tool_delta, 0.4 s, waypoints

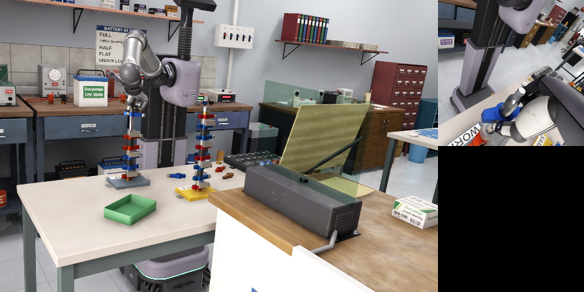R -299 297 1486, -31 93 21, 56 0 83, 14, tips 12 19 104, 13 54 105, 6 38 53, -8 36 47. Base. Camera 586, 3 26 97, 100 -10 0

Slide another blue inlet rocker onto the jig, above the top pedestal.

R490501527515500463486t501515496i502486495m500500500r500500500
